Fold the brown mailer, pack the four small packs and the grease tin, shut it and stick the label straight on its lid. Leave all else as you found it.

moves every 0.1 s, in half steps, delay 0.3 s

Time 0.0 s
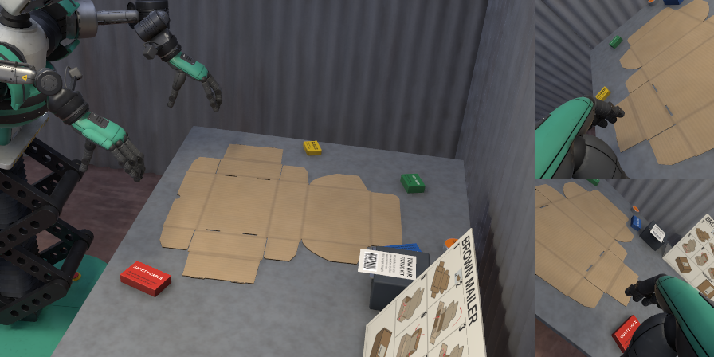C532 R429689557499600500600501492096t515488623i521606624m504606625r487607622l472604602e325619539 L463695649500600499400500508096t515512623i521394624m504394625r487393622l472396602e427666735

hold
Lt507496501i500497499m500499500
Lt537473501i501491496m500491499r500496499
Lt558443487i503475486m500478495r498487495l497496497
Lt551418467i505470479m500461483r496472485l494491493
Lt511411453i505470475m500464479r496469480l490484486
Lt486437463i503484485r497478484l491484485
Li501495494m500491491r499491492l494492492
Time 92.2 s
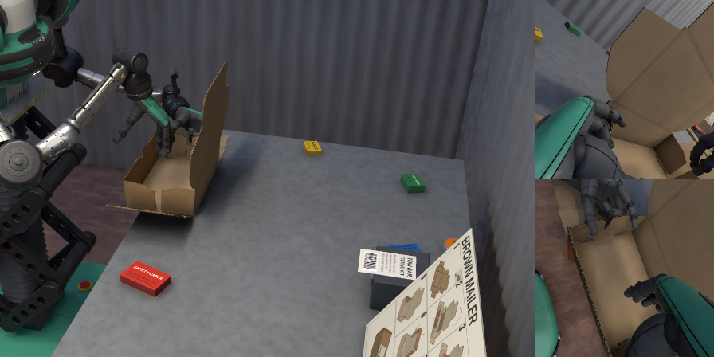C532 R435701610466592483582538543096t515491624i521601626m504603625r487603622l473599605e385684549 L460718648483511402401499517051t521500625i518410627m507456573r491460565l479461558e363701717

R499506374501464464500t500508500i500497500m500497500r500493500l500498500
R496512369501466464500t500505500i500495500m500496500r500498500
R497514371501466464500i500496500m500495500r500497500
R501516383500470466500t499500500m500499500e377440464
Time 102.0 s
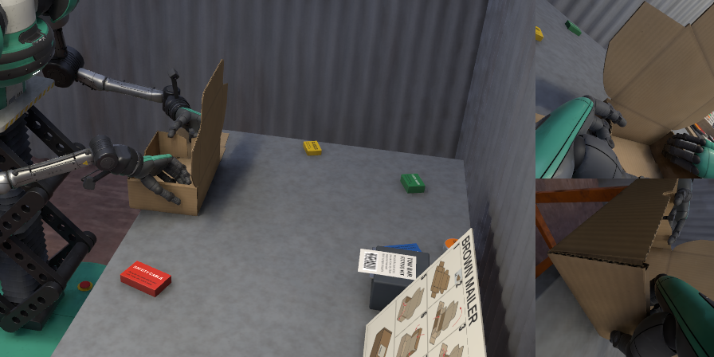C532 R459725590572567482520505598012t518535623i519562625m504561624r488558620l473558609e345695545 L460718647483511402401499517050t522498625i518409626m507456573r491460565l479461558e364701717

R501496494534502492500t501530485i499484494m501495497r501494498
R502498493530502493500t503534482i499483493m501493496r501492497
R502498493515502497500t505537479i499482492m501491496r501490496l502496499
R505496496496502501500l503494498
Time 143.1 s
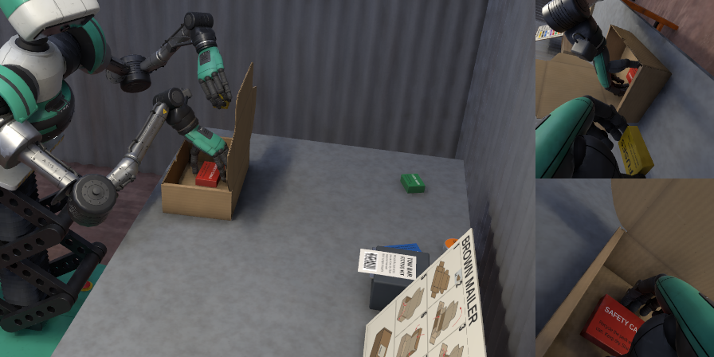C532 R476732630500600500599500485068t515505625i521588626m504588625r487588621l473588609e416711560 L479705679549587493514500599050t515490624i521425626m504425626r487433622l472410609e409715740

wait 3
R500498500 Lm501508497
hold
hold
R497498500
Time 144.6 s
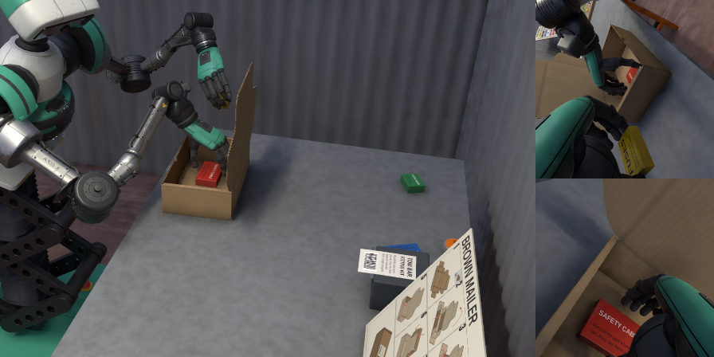C532 R476726629501600500599499485068t515506625i521588626m504588625r487588621l473591608e418707560 L479705679549587493514500599050t515491624i521426626m504426625r487433622l472410609e410715740

R468468399500506493500e458496419 L491496373e561504428
R465484384499506498500e440502408 L491496373
R463492378498506501500e426500406 L493500372496502498500
R463492378500506503500e413494408 L494504370
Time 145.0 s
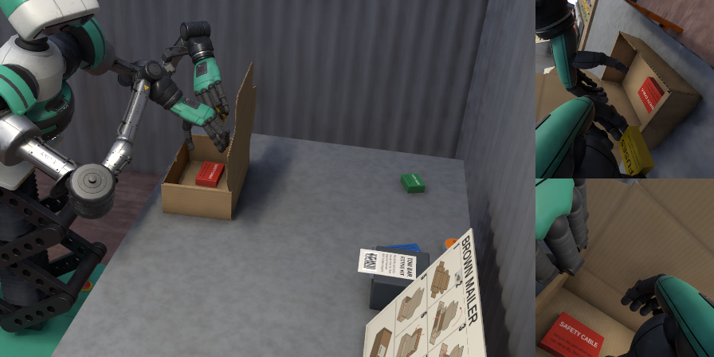C532 R473707620520598497597480484068t515506625i521588626m504588625r487588621l473591608e418699550 L478704655549587494515499599050t516491624i521426626m504426625r487433622l472410609e422715729

R461492380501506502500e402486410 L493506372
R463492378500508500500t500496500i500504500m500504500r500504500l499503499e391474416 L493508376
R475494377500512503500e392466430 L498522392
R487496378502518506500e401458446 L503534416499500498500
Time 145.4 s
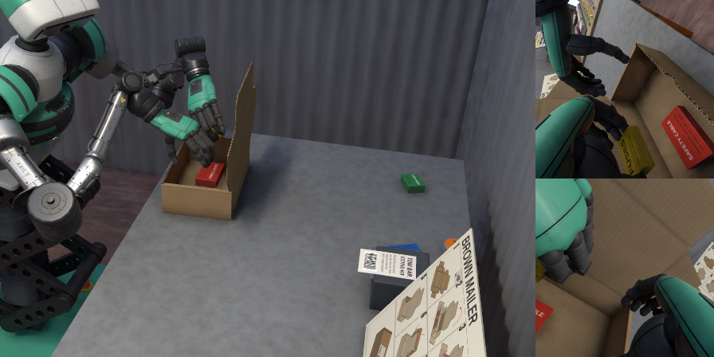C532 R465705595521598496596479479068t515506625i521588626m504588625r487588621l473591608e403699530 L477704627549587493515500599050t516491624i521426626m504426625r487433622l472410609e434715711

R495500378505522506500 L507558452
R499500374505524506500 L514576482
R501500376504526505500 L518586497
R501502376504526505500 L514582499
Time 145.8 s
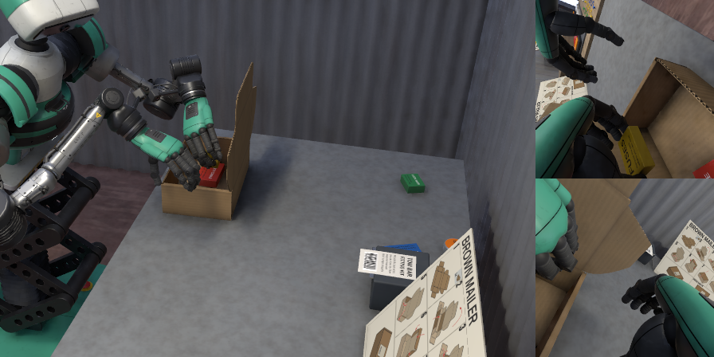C532 R460703568518598495594481471075t515502625i521592626m504591625r487592622l472593608e379692514 L477708604549587493515499599050t516491624i521426626m504426625r487433622l472410609e438714695

R499502374502524506500 L508564501t500481498m501506499
R499500374502524506500 L506544501
R498500375504524505500 L500522500
R498502375504526505500 Lt500485499i500509498m500505499
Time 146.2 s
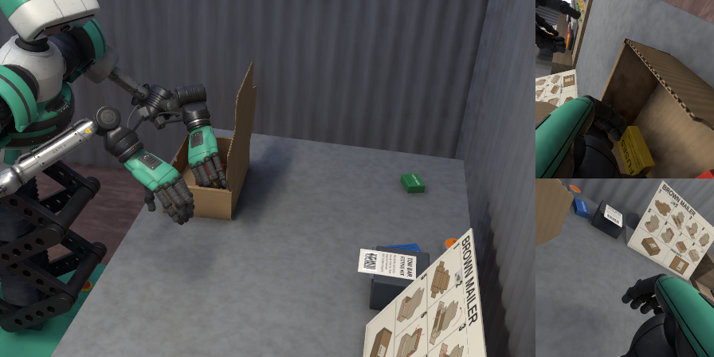C532 R460704541513599496587487453075t515502625i521592626m504592625r487592621l472593607e363682508 L480726601549587493515500599050t516491624i521426626m504426625r487433622l472410609e433720697

R501502376504526505500 Lt500495500i500503500m500502500
R501504376505524506500 Lt500501500i500499500m500499500r500499500
R501504376503524508500 Lt500501500r500498500l500499499
R499504377502524506500e528522502 Lt500501500i500498500m500498500r500497500l500498499
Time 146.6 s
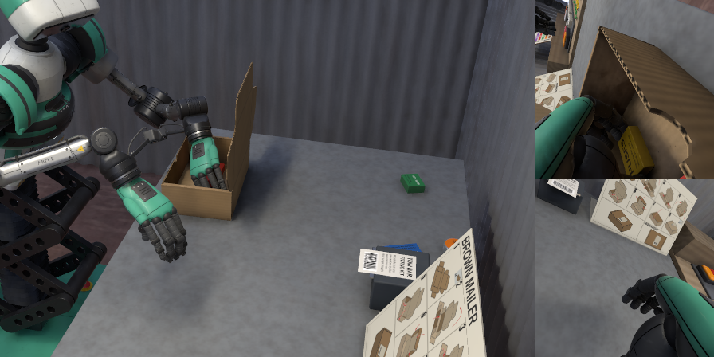C532 R460704513508600497578492438075t515502625i521592626m504592625r487592621l472593607e356675508 L481732601550586492515500599050t515491624i521426626m505425626r487433622l472410609e431722698

R500504378502524506500e540522503 Lt500502500i500497500m500497500r500497500l500496499
R502504387502524506500 Lt500504500i500491500m500492500r500493500l500493497
R502504432 Lt500507500i501484500m500489500r500487500l500492497
R502502479498504501500 Lt500504500i501483499r500483500l500495498
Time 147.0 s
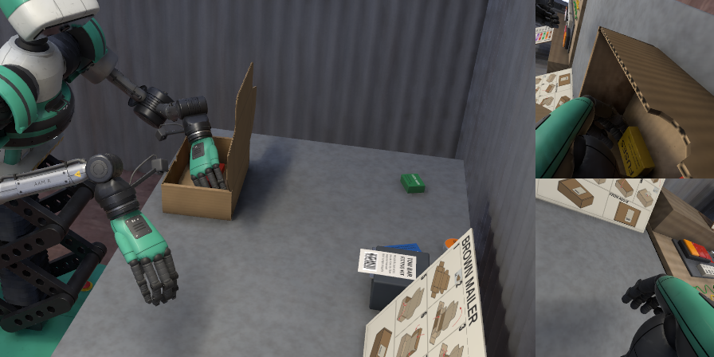C532 R460705486503600500565498424075t515502625i521592626m504592625r487592621l472593607e359678508 L481732601549587492515500599053t515493624i520425626m505424626r487431622l472411609e431722698

R502498499 L500500500t500499500i501487499m499494500l500499500
Lt500496500m499496500l500502501
Lt500496500i501498499m499497499l500503501
Li501502500l500503501
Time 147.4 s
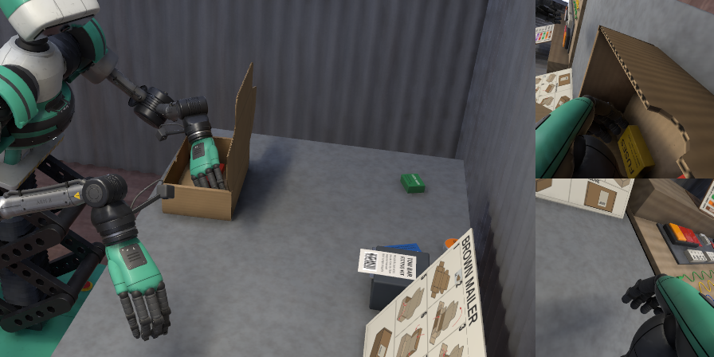C532 R460705470500600501557501418075t515502625i521592626m504592625r487592621l472593607e366681509 L481732601549587492515500599071t515499625i521411626m505414626r487418622l472403606e431722698

Li500505500l500503501
R500500503 L499496498i500506501l500504502
Li500506501
R500500500 Lm501500500
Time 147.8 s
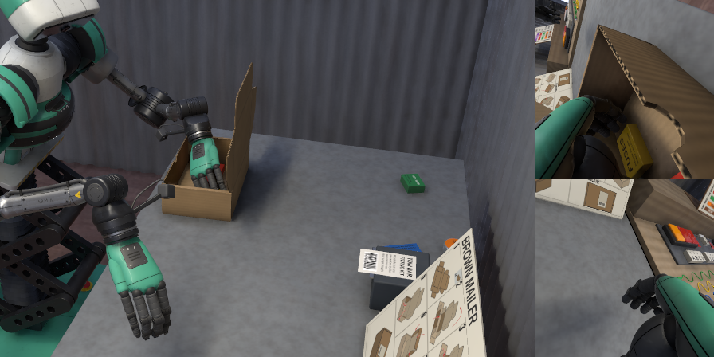C532 R460705470500600500557500418075t515502625i521592626m504592625r487592621l472593607e367682509 L481732601549587492515500599071t515495624i521406624m504411625r487411622l472406607e431722698

L500500500i500501500m500501500
hold
L497482500
L493452500
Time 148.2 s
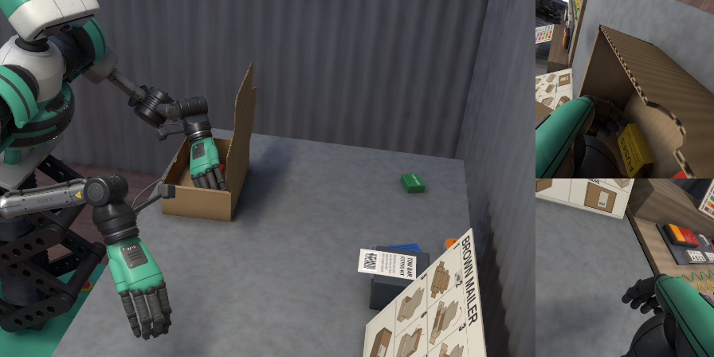C532 R460706470500600500557500418075t515502625i521592626m504592625r487592621l472593607e366682509 L481731601549587492515500599068t515495624i521413626m504411625r487411622l472410609e431722698

L487420512t500495500i500505500m500505500r500504499l500504500
L478396528
L483406562t500491500i500505500m500510500r500509500l500509500
L500442599t500496500i500505500m500505500r500505500l500505500
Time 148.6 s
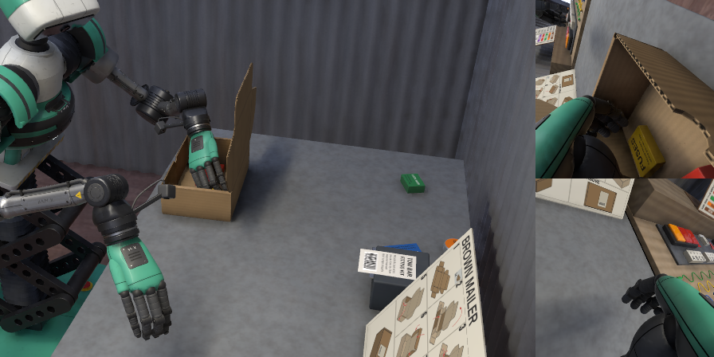C532 R460706470500600500557500418075t515502625i521592626m504592625r487592621l472593607e367682509 L480725601549587492515500599067t515494624i521412625m504412625r487411622l472410609e432721697

L514472621t499496500i500505500m500505500r500505500l500505500
L519484627t499497500i500505500m500505500r500505500l500505500
L520492622t500496500i500505500r500505500l500504500e465498580
L521504616t500496500i500504500r500504500e460500574
